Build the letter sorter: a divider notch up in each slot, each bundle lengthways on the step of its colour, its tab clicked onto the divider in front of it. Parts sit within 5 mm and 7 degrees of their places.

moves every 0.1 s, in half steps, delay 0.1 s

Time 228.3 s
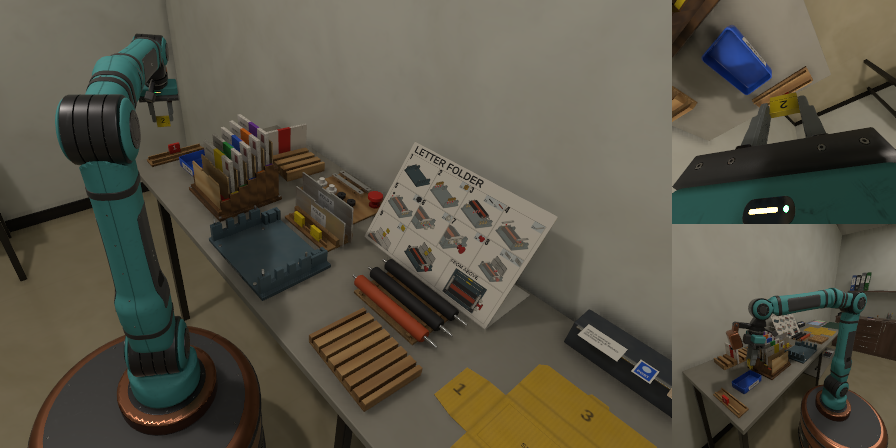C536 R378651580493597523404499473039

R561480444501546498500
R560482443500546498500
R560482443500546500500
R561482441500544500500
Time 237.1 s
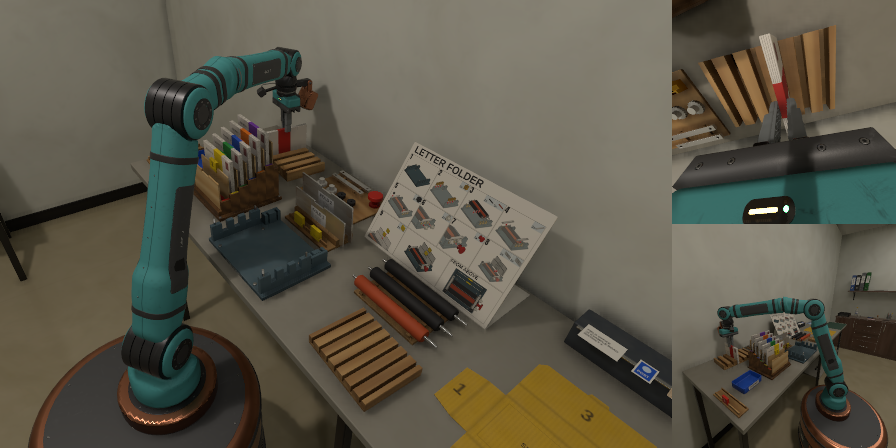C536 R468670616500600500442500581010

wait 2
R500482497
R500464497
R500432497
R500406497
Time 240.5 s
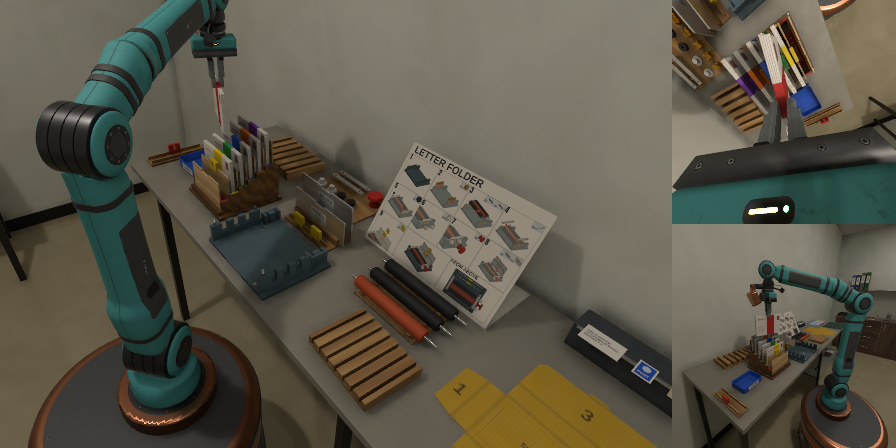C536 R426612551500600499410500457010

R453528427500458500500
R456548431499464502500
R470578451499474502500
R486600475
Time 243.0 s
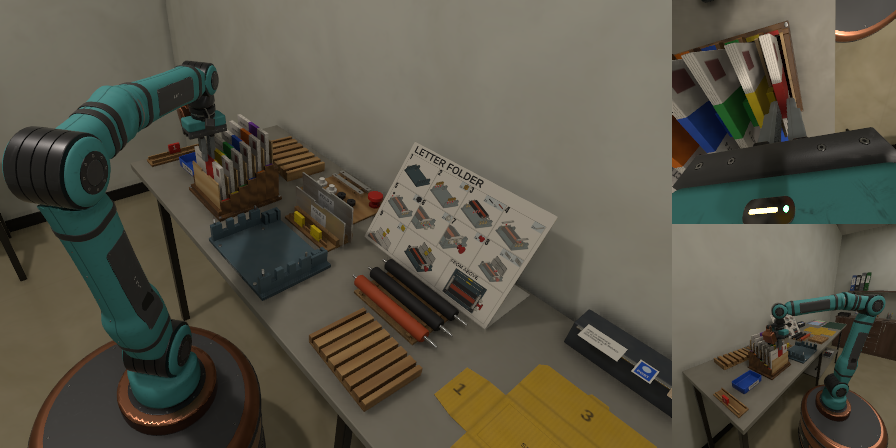C536 R420661540501600499423500436010

hold
R500500497500500500510
R500500497500500500506
R498496499
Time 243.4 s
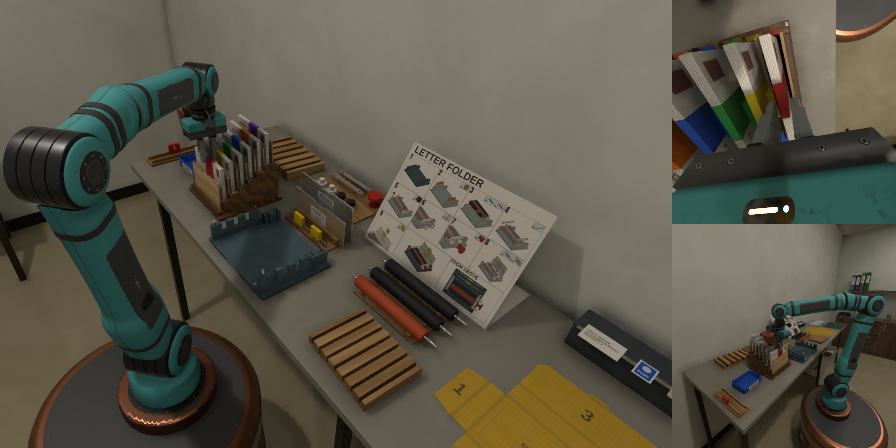C536 R420662540500600499423500436016

R498480499
R495462503
R481442523502500501500
R462436552503500503500
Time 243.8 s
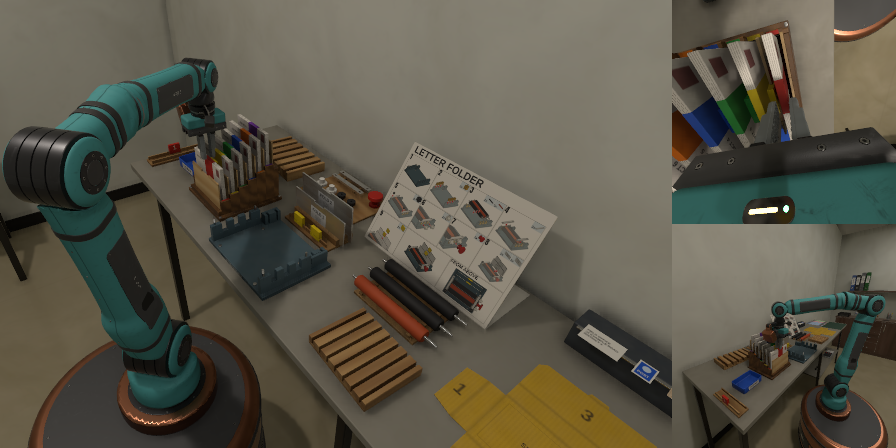C536 R419656541500600500423500436016

R442450582506500505500
R427472600508500506500
R420494608509500508500
R418504611509500508500
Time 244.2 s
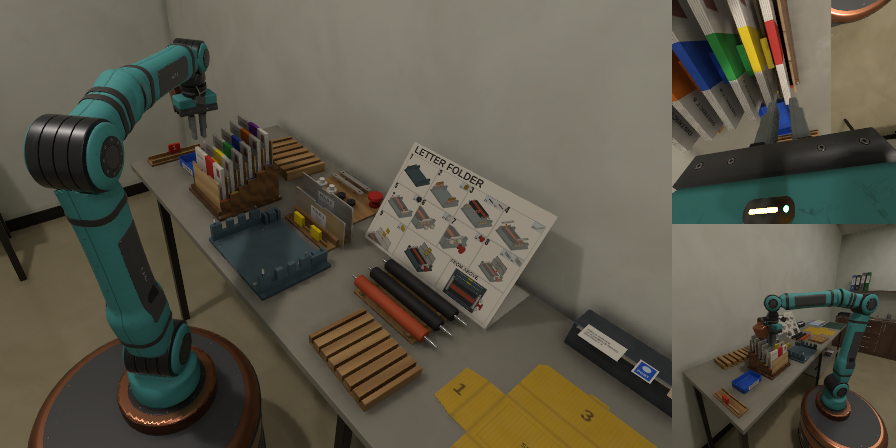C536 R408650557497600504423500436016

R418512611511500509500
R417514613511500509538
R418514611511500509500
R418514611511500509500
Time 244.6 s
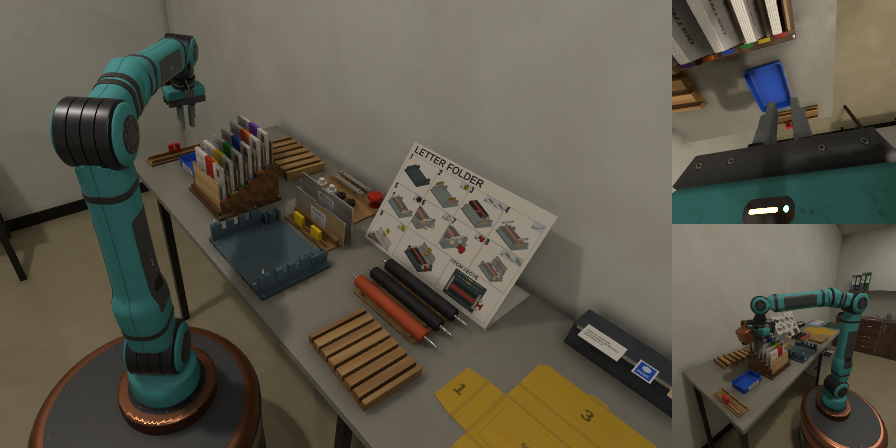C536 R393652578492599509423500436041

R419516610511500509500
R419520610511500509500
R420528608511500509500
R424542603509500508500
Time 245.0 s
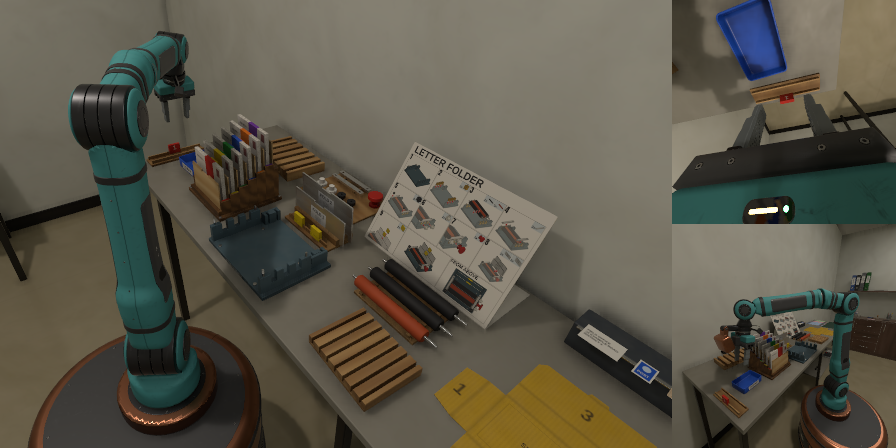C536 R379656597488598515423500436054

R438566584508500506500
R454588561506500505500
R475600534
R490598512
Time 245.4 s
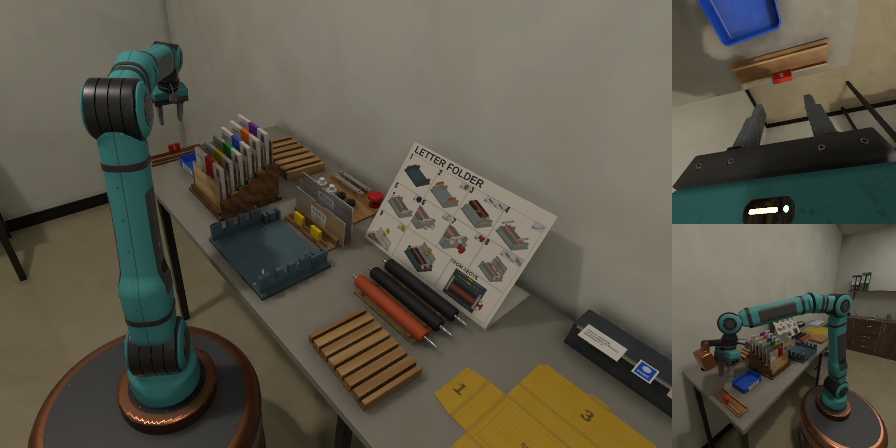C536 R370670610485597518423500436054

R499576502
R501552496
R501526496
hold
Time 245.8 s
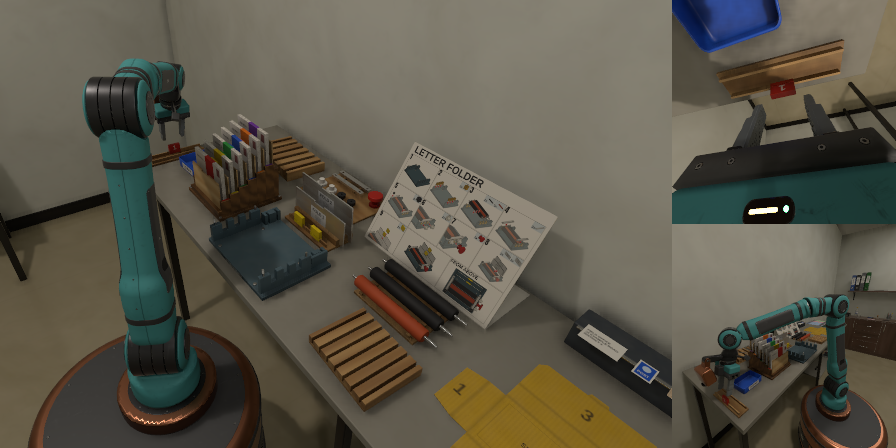C536 R369681610484597518423500436054

hold
hold
R501514498
R501530498
R500544500
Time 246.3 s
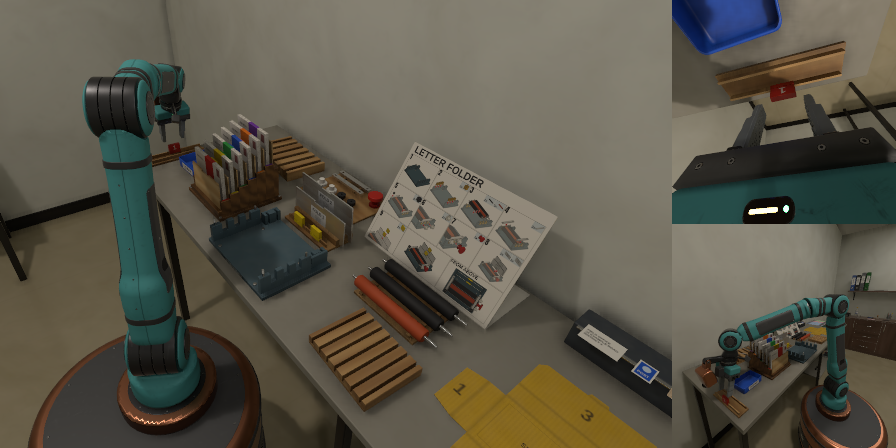C536 R370683610484597518423500436054

R498540499
R500526497
hold
hold
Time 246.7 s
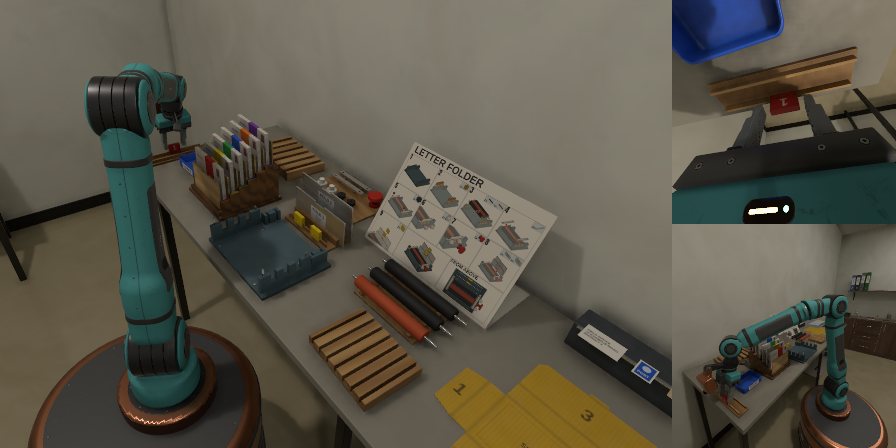C536 R370690611484597518423500436054

hold
R500496497500500500460
R500496497500500500460
R500496497500500500460
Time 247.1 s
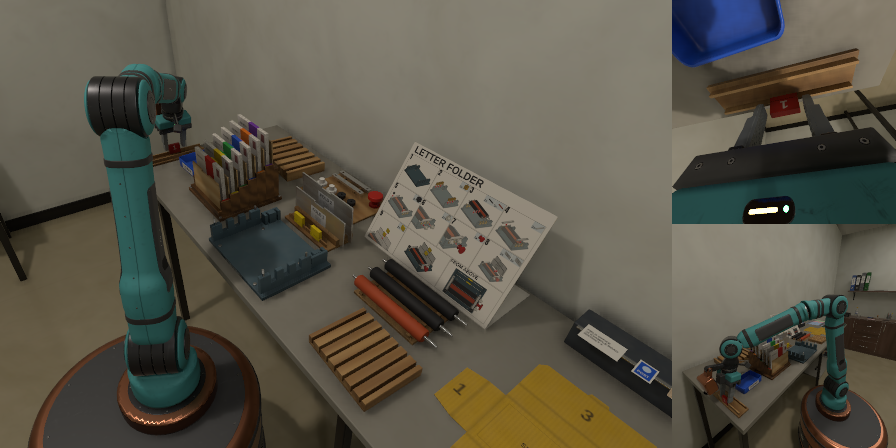C536 R370690610484597518423500436039

hold
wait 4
R498482499
R498462499
R500426497
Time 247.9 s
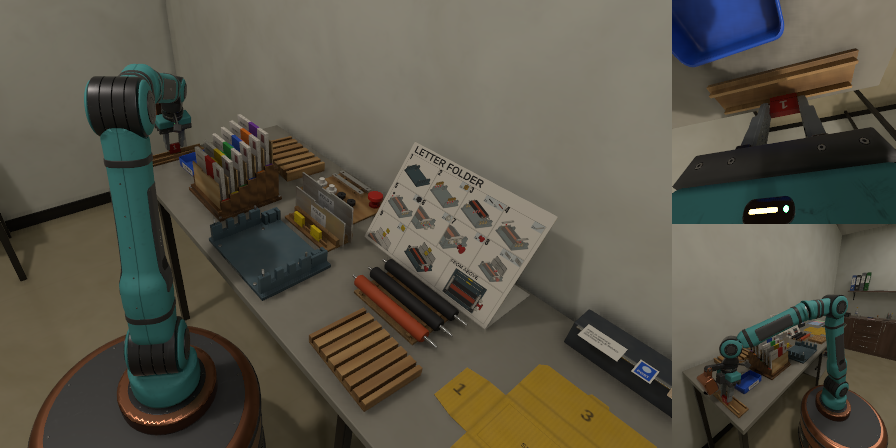C536 R369689611484597518423500436039

R500398497
R503376497
R504372493501504498500
R516384474500514500500
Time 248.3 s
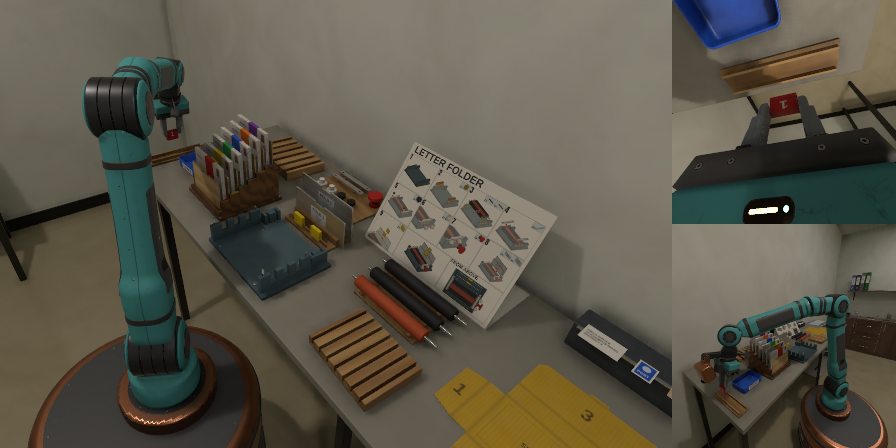C536 R370671610484597518423500436039

R528400450500526500500
R540426432502538501500
R542450427500544500500
R544468426500546500500
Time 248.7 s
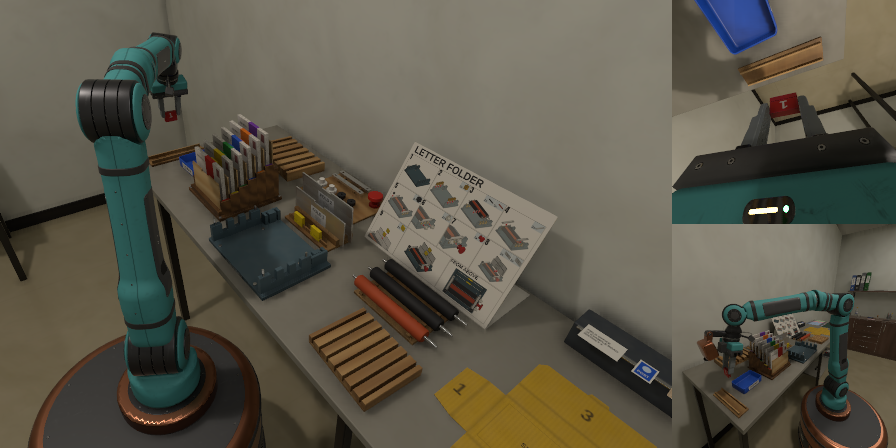C536 R375655602487597521413500450039

R545476424500546500500
R547480423501546498500
R547484421501546498500
R547486422499546498500
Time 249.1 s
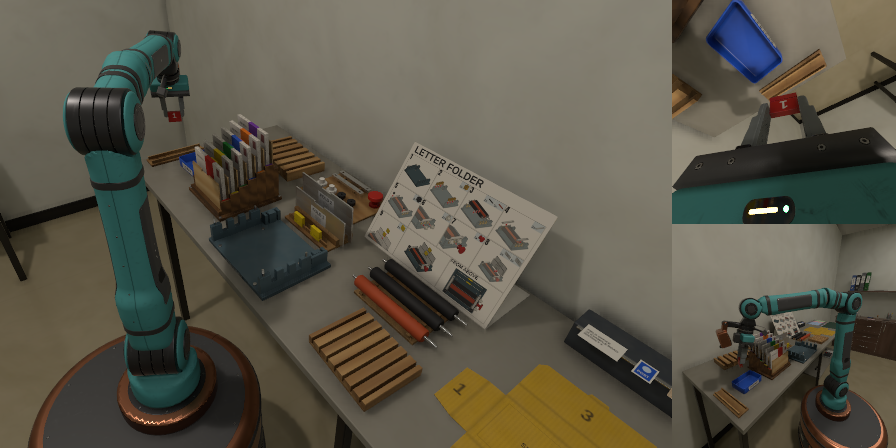C536 R383651589494597524403500477039

R547488420498546500500
R547486419500546500500
R549486419500546500500
R547486419500546500500
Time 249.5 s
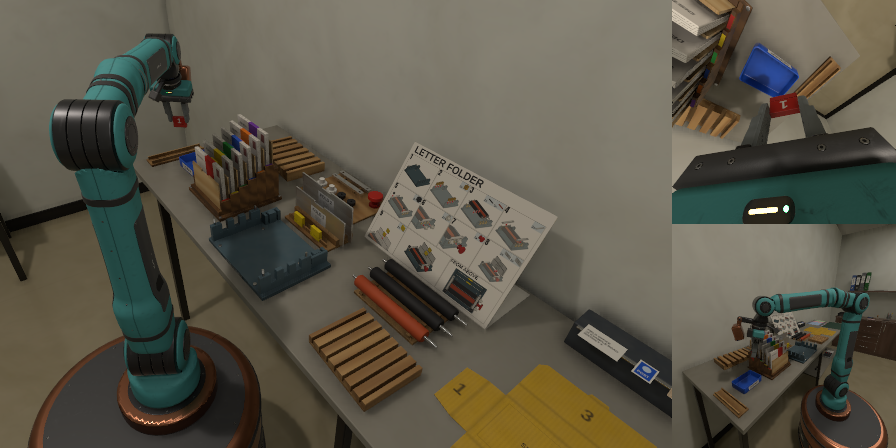C536 R391649576501597524400500505039

R547486420498546498500
R546486420500546498500
R547488419500546498500
R546488419500546500500
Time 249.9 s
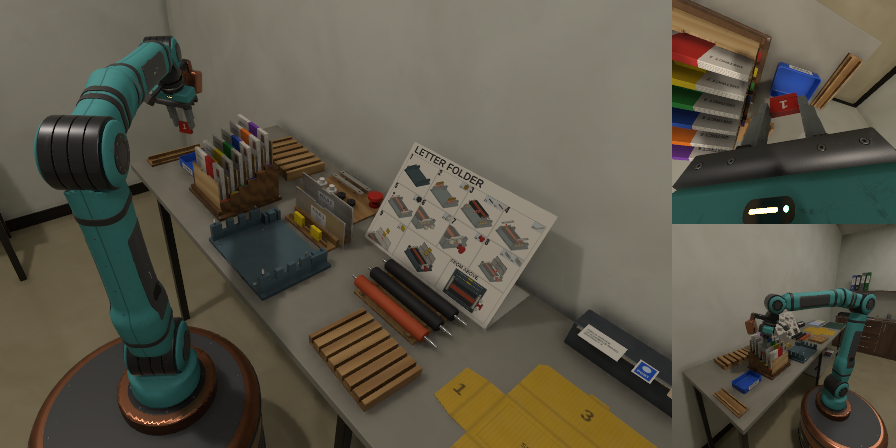C536 R400647562508597523406500533039

R548490419500546500500
R547492418500546500500
R547496420499544498500
R544504422497542499500
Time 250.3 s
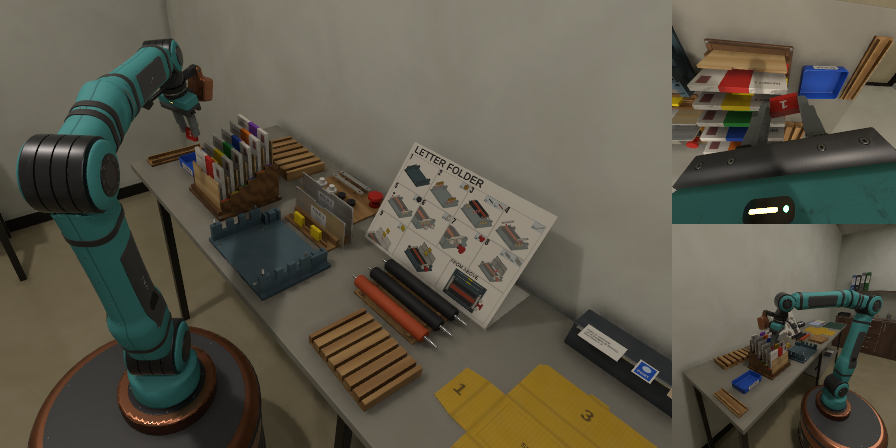C536 R407646549513597521417499556039

R539514432499538498500
R527538449499530498500
R516558473500520500500
R507570493500510500500
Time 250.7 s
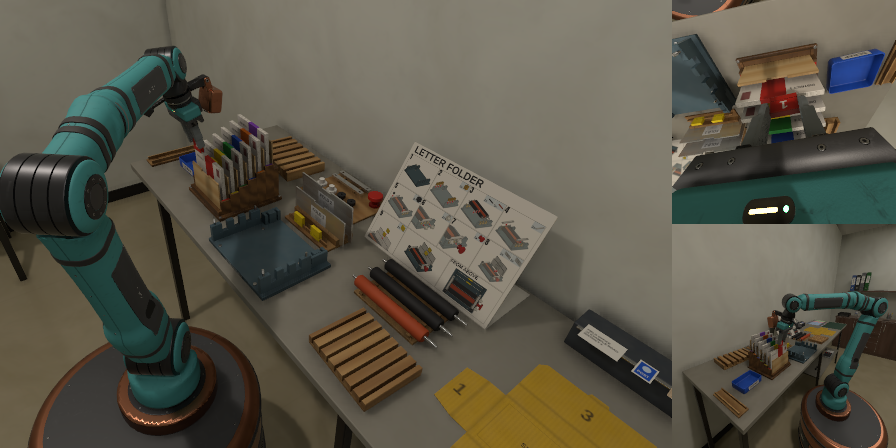C536 R415650536518597516434500575039

R506568502
R505554504
R505538504500500500500
R503520500
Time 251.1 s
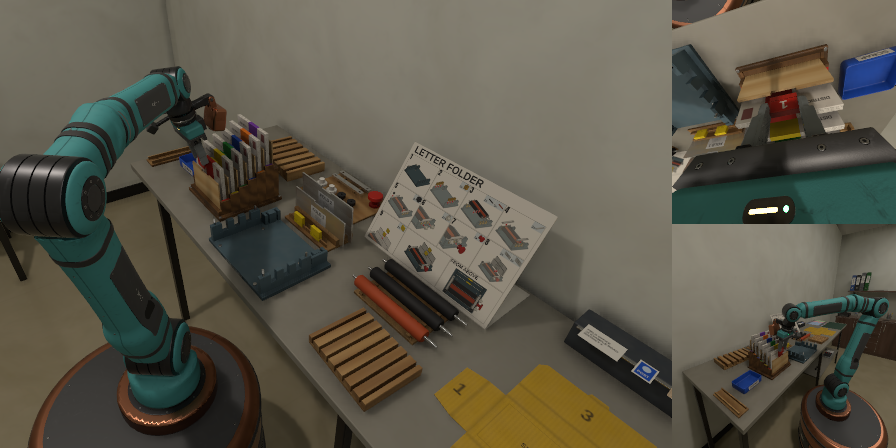C536 R416662537518597515436500577039

hold
hold
R498498499
hold
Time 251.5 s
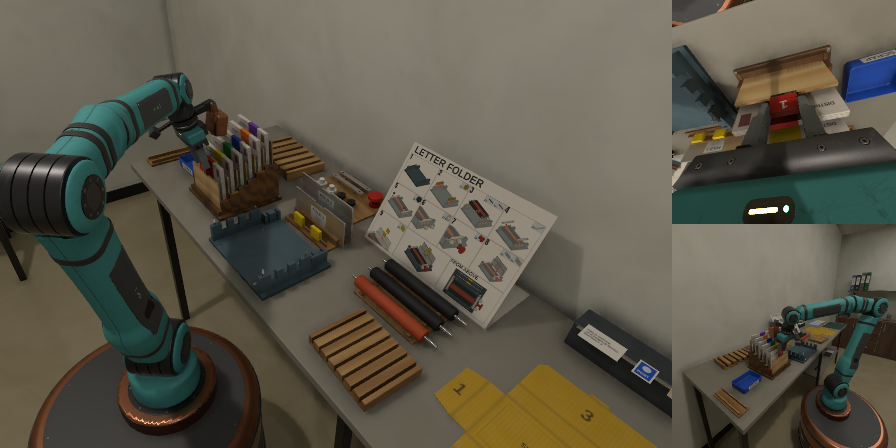C536 R416664537518597515436500577039

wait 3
R498498499
hold
hold
R498500499
R498504499
R498510499
R498512499
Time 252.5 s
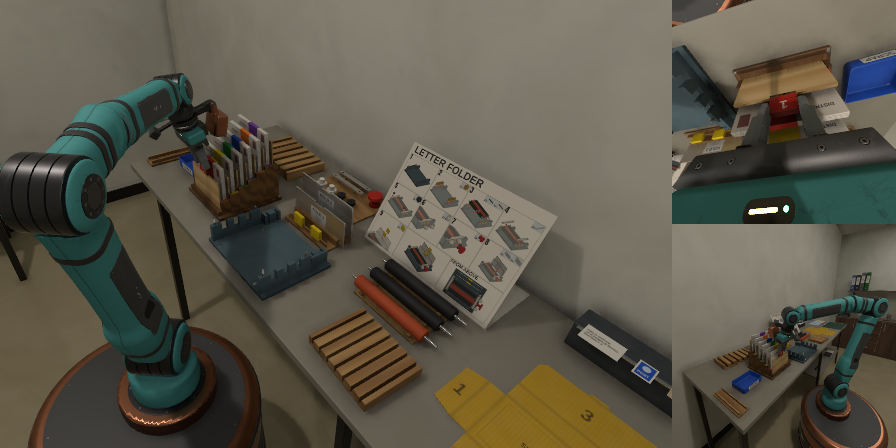C536 R416665537518597515436500577039

R500512497
R500512497
R498512499
R498510499
